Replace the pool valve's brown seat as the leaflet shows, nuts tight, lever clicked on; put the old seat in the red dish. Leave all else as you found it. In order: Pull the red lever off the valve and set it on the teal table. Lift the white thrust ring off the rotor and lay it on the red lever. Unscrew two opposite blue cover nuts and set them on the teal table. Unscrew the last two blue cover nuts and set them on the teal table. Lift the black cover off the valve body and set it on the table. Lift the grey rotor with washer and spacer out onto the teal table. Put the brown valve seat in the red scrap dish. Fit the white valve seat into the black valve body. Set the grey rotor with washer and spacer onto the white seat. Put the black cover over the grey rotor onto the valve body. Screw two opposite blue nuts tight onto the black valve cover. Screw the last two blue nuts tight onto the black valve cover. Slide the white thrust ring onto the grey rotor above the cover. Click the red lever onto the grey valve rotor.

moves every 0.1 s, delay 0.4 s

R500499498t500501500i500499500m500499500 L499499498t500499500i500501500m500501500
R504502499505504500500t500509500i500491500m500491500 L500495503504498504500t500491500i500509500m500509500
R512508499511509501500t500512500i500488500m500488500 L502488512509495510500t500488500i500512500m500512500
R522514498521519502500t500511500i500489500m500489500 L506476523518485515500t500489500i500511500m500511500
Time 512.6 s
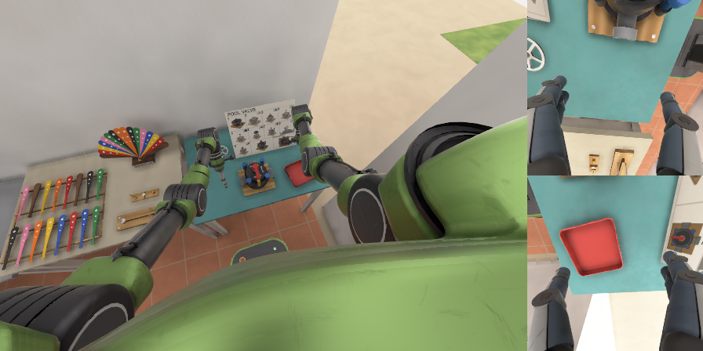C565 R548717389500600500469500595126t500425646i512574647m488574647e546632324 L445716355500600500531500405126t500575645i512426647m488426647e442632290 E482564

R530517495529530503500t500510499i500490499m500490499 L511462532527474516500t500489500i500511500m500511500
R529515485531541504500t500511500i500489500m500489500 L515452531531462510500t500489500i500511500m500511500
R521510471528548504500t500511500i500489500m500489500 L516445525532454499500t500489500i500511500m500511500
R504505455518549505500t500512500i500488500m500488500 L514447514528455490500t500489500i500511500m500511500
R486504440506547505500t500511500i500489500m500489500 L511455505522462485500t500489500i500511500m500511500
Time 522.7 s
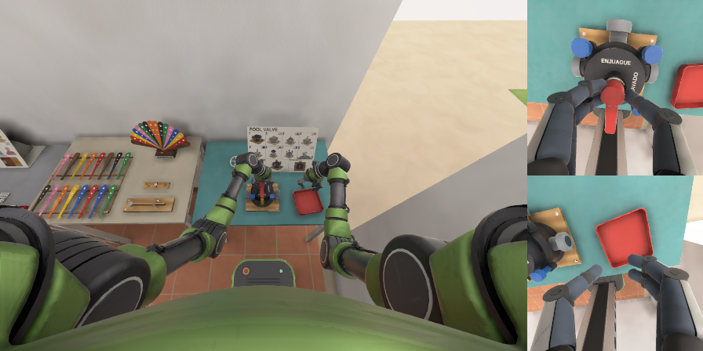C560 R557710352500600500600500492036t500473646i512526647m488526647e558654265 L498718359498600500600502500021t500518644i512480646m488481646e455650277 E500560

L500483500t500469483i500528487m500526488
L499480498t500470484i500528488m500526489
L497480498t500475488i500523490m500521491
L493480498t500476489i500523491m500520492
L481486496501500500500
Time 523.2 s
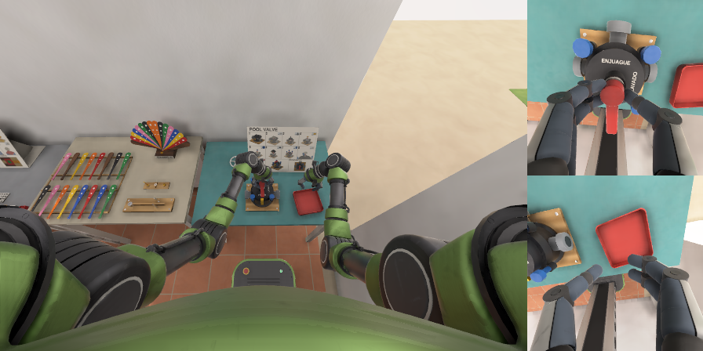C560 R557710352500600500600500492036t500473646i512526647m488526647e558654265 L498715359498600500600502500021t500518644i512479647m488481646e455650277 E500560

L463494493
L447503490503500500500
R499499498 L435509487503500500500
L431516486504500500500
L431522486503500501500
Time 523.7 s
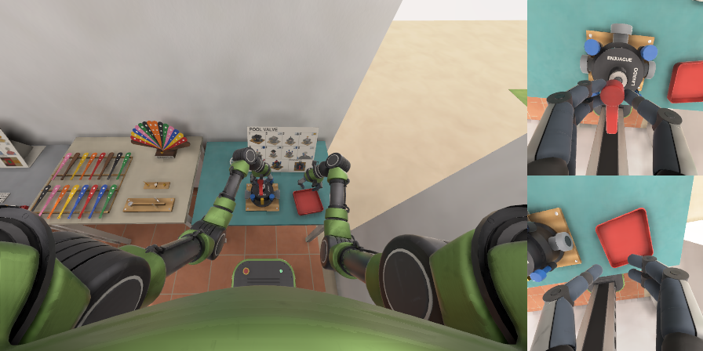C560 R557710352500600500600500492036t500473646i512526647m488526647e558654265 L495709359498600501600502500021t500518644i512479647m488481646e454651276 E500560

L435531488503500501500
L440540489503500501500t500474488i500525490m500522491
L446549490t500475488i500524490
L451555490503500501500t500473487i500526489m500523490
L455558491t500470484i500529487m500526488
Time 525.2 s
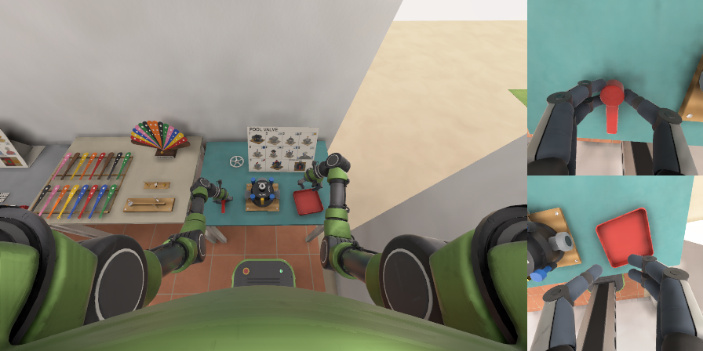C560 R558710352500600500600500492036t500473646i512526647m488526647e559654265 L441752350498599510600502500020t500518644i512479646m488481646e439653270 E500560

hold
hold
hold
hold
hold
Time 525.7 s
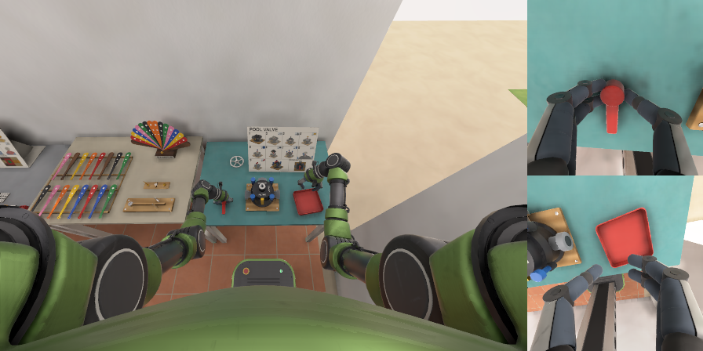C560 R557710352500600500600500492036t500473646i512526647m488526647e559654265 L441756350498599510600502500021t500518644i512480647m488481646e438652273 E500560

L501499499
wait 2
L500499499500499500500t500488496i500512496m500511497
Lt500499500i500501500m500501500
Lt500501500i500499500m500499500
L500499499500499500500t500502500i500497500m500497500
Lt500503500i500496500m500497500
Lt500508500i500492500m500492500
Lt500510500i500492500m500491500
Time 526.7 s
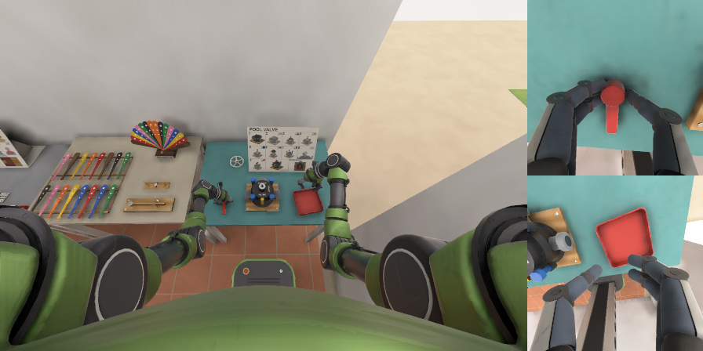C560 R557710352500600500600500492036t500473646i512526647m488526647e559654265 L441756350498599510600502501024t500520645i512479647m488480647e438652273 E500560

L500498499
L500494499
L500488499i500499500
L500478499
L502470499
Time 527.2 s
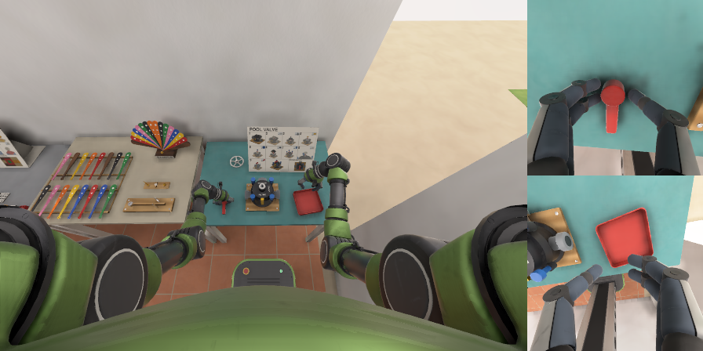C560 R557710352500600500600500492036t500473646i512526647m488526647e559654265 L441756350497599510600502502041t500529645i512470647m488471647e439652273 E500560

L511461500
L522455503499500500500
L537451505498500500500
L548449508497500500500
L555448508
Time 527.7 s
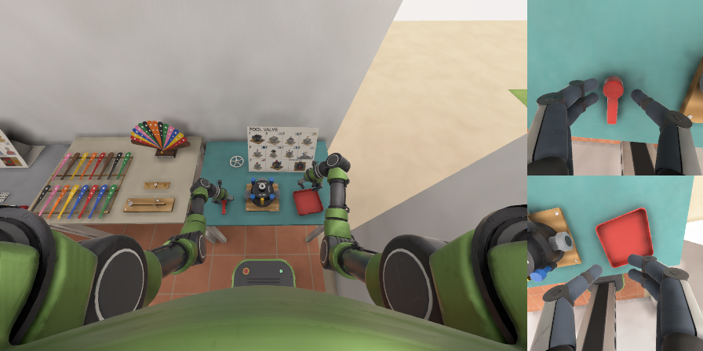C560 R557710352500600500600500492036t500473646i512526647m488526647e559654265 L441749350498599510600502502046t500532645i512469647m488469647e439653269 E500560

L558448509497501499500
L560449509497501499500
L561451509496501499500
L564456510
L567463510496500499500
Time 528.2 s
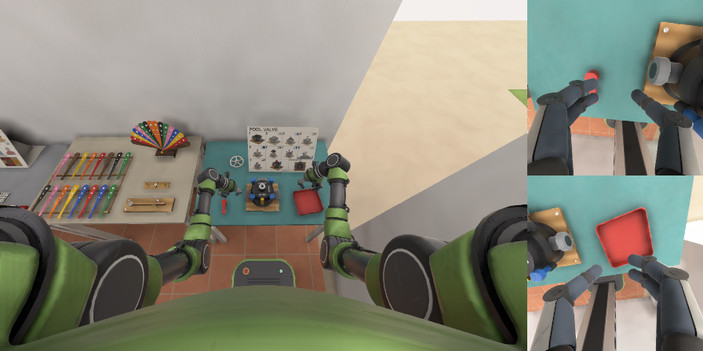C560 R557710352500600500600500492036t500473646i512526647m488526647e559654266 L456731353497600508600503502046t500532645i512469647m488469647e443655264 E500560

L570475511496500499500
L568488510496500499500
L553505508
L535519505
L517526502
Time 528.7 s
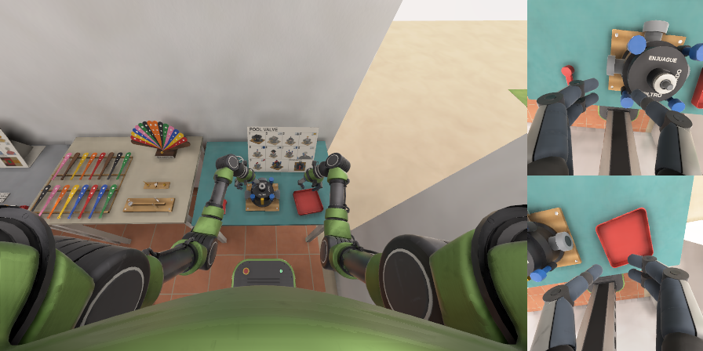C560 R557710352500600500600500492036t500473646i512526647m488526647e559654266 L481714357498600503600502501046t500532645i512469647m488469647e448654269 E500560

L507526500
L502518499
hold
hold
hold
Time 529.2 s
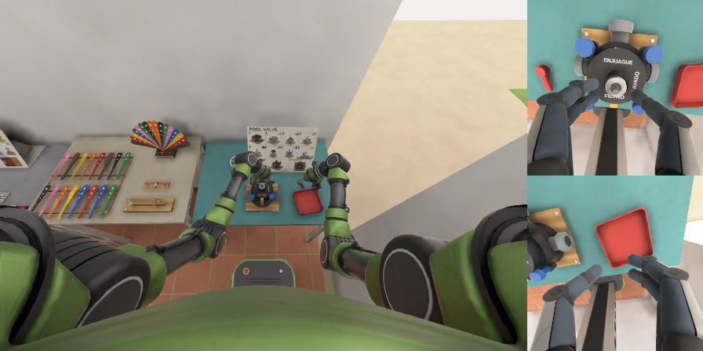C560 R557710352500600500600500492036t500473646i512526647m488526647e558654265 L497717359498600500600502501046t500532645i512469647m488469647e454650277 E500560

hold
hold
hold
L498499499
hold
hold
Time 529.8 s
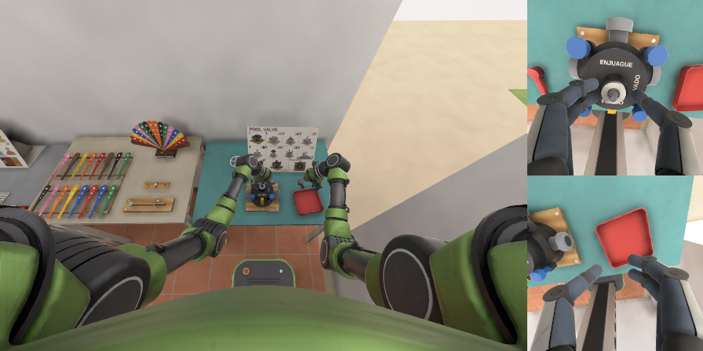C560 R557710352500600500600500492036t500473646i512526647m488526647e558654265 L498721359498600500600502501046t500532645i512469647m488469647e455650278 E500560

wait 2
Lt500495500i500506500m500505500
hold
Lm500505500
Lt500496500i500506500m500505500
Lt500496500i500506500m500505500
Lt500501500i500506500m500505500
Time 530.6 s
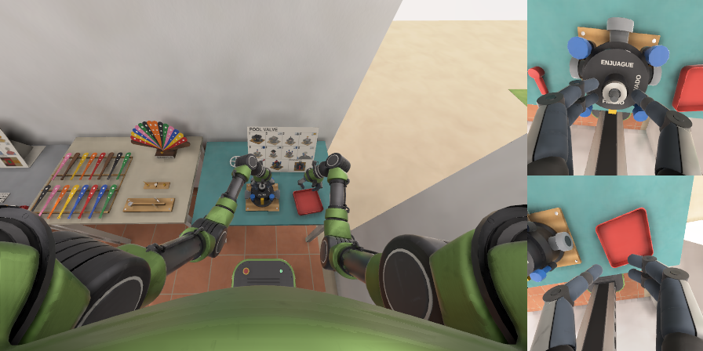C560 R557710352500600500600500492036t500473646i512526647m488526647e558654265 L498721359498600500600502501044t500531645i512470647m488470647e455650278 E500560

Lt500501500i500502500m500505500
Li500501499m500505500
Lt500496499i500504499m500502499
Lt500493498i500506498m500504498
L500497499
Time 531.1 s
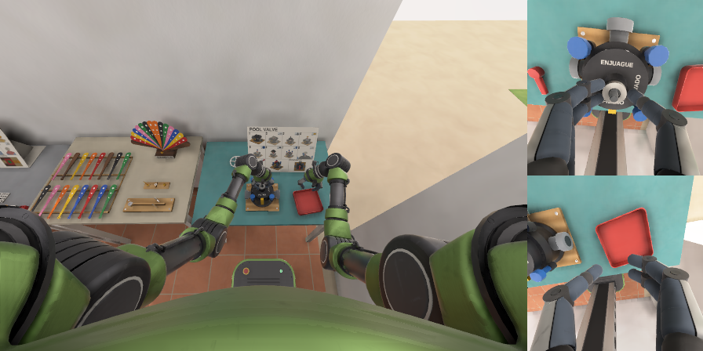C560 R557710352500600500600500492036t500473646i512526647m488526647e558654265 L498721359498600500600502501032t500527645i512478647m488478647e455650278 E500560

L500493499t500495499
L500487499
L499480499
L492476498t500495499i500505499m500504499
L480475496501500500500t500494499
L464483493501499500500t500493498i500506498m500505499
L449497490502499500500t500492498i500507498m500506499
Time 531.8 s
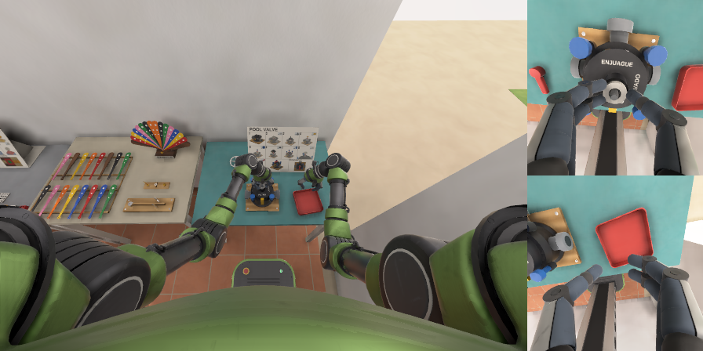C560 R557710352500600500600500492036t500473646i512526647m488526647e558654265 L498719359498600500600502501027t500524645i512480646m488480646e455650277 E500560

L440513488503498500500t500491498i500508498
L437527488503498501500m500507498
L438536488503498501500i500509498
L440541489503498501500
L441543489503498500500
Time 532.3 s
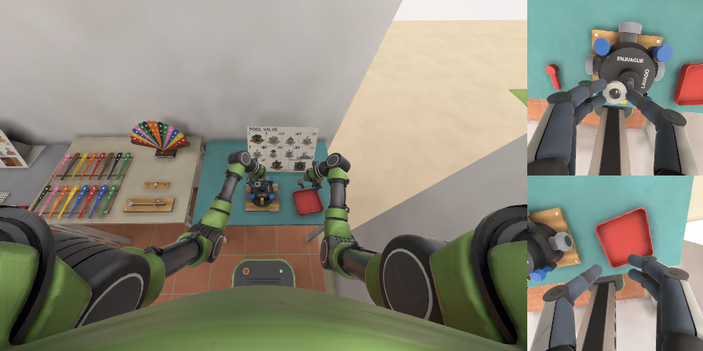C560 R557710352500600500600500492036t500473646i512526647m488526647e558654265 L489712358498600501600502501026t500523645i512481646m488481646e451652273 E500560

L442544489503498500500t500490497i500509497m500508498
L442544488503499501500t500491497m500507498
L443544489503499501500t500490497i500510497m500508498
L447540490503499501500t500488496i500511496m500509497
L456534491503499501500t500487496i500512496m500510497
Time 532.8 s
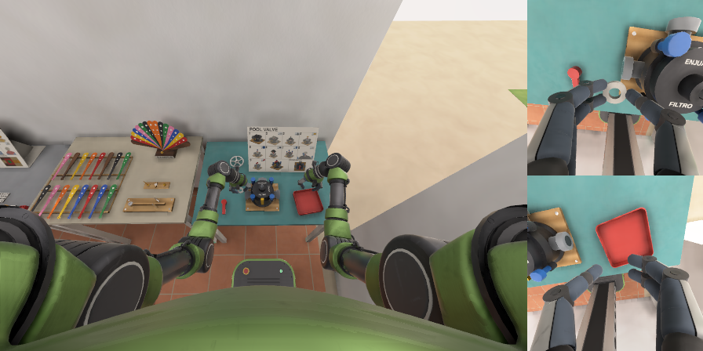C560 R557710352500600500600500492036t500473646i512526647m488526647e559654266 L466725354498600505600502504025t500523645i512481647m488481646e445654266 E500560

L468524493
hold
L491505497t500491497i500509497m500506498
hold
L499500499
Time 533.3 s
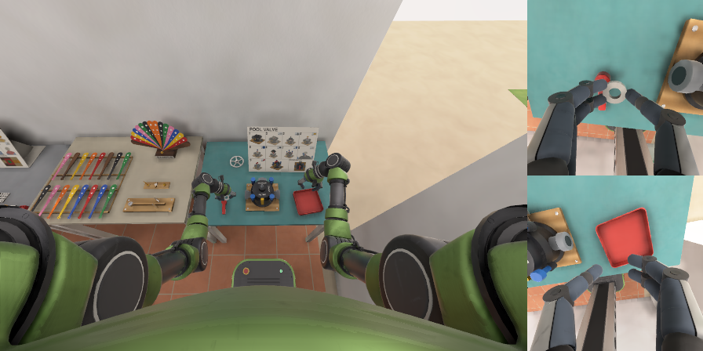C560 R557710352500600500600500492036t500473646i512526647m488526647e559654266 L445742351498600509600501506025t500523645i512481647m488481646e441654265 E500560

hold
hold
L501503499501500500500
L502507498502501501500
L502513498503501501500
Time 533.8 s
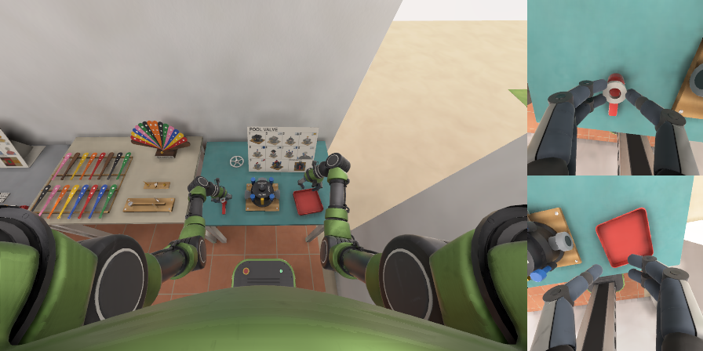C560 R557710352500600500600500492036t500473646i512526647m488526647e559654266 L440745350497599510600502506025t500523645i512481647m488481646e440654266 E500560

L502516498
L501516499
L500513499
L500508499
L500504499
hold
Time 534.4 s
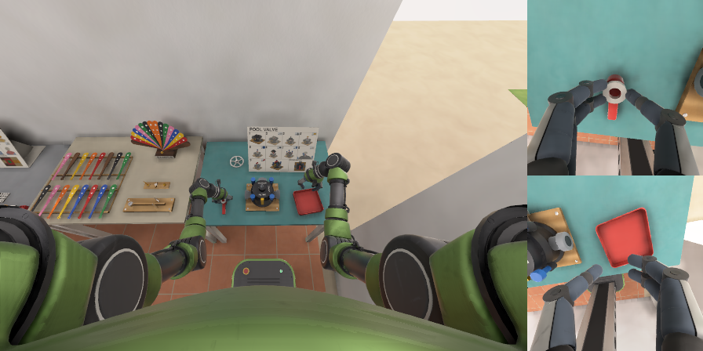C560 R557710352500600500600500492036t500473646i512526647m488526647e559654266 L440749350496599512600503505025t500523645i512481647m488481646e440654266 E500560

hold
hold
hold
hold
hold
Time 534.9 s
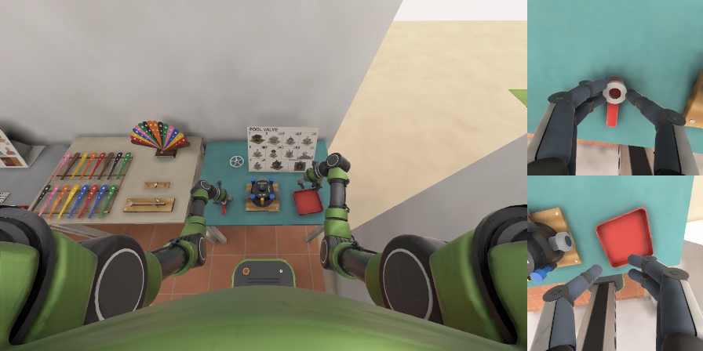C560 R557710352500600500600500492036t500473646i512526647m488526647e559654265 L440752350496599513600503505025t500523645i512481647m488481646e440654268 E500560

hold
L501500499
hold
hold
L500500499
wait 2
R491501503t500501500 L500500499500501500500t500493498i500507498m500505499
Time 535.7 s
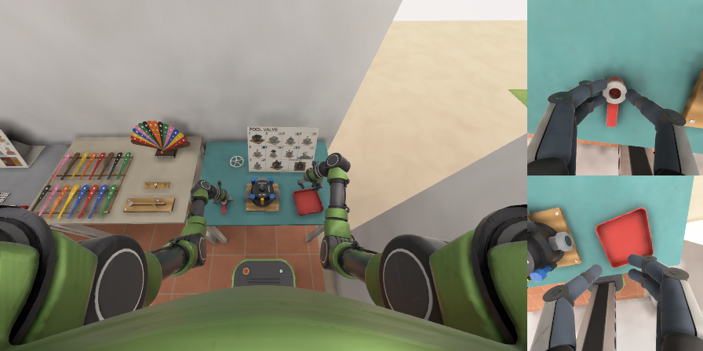C560 R557710352500600500600500492036t500473646i512526647m488526647e559654266 L441752350496599513600503505025t500523645i512481647m488481646e440654268 E500560

R479502508500499500500t500505498i500497499m500497499 Lt500497499i500503499m500502499
R462505515500498499500t500501500i500499500m500499500 Lt500501500i500499500m500499500
R449506521500498499500t500505498i500496499m500496499 L500500500500501500500t500502500i500498500m500498500
R440508524500497498500t500509497i500493498m500493498 Lt500503500i500497500m500497500
R436508526500497499500t500499500i500500501m500500501 L500499500t500504500i500496500m500496500
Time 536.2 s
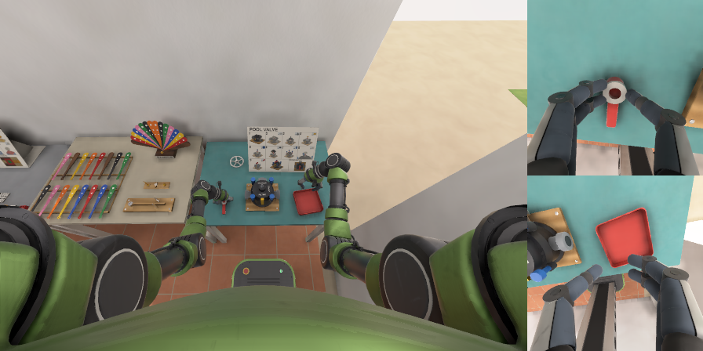C560 R557710352500600500600500492035t500473646i512526647m488526647e559654266 L441752350496599513600503505025t500523645i512481647m488481646e440654268 E500560

R434508526500497499500t500496502i500502501m500502501 L500495499t500507500i500491500m500492500
R434508526500497499500 L500490499t500504501m500492501
R435508525500497499500 L500485498
R438509524501496499500 L501480499m500497500
R450514519501497499500 L509472498499500500500
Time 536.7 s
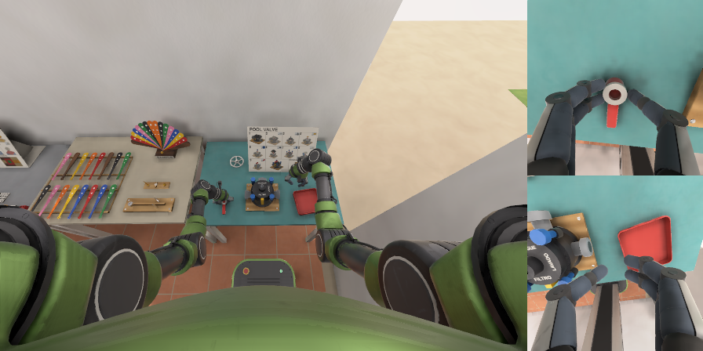C560 R539713360502600500600498495023t500481643i512521645m488521645e555652273 L441752350496599512600503504032t500527645i512478647m488478646e440654268 E500560

R465520513 L519463498
R481524507 L533457497497501500500
R492524502 L544452497497501500500
R498518500 L551451496496501500500
L555451495496501500500
